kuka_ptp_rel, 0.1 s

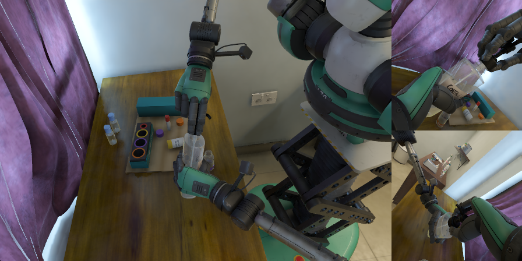R joints 144 49 -130 125 107 -17 -4, 450 -14 1058, 26 25 -93, 34 88 33, 23, tips 15 26 124, 24 64 126, 6 64 125, -10 42 56, -22 42 51. L joints 53 52 -74 111 63 7 64, 481 -26 947, -4 -97 -25, -96 11 -27, 10, tips 15 -24 123, 21 -53 124, 4 -45 121, -13 -48 121, -28 -63 109. Torso joints 237. Base. Camera 548 428 1508, -15 -68 -72, -96 27 -6

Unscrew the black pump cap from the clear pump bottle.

R: PTP_REL {A1 -2.11, A2 0.80, A3 2.39, A4 -0.73, A5 2.32, A6 -2.10, A7 -4.57}
R: GRIP(8.2)
L: PTP_REL {A1 1.97, A2 0.14, A3 -2.04, A4 -0.21, A5 -0.58, A6 0.40, A7 1.83}
L: GRIP(0.0)
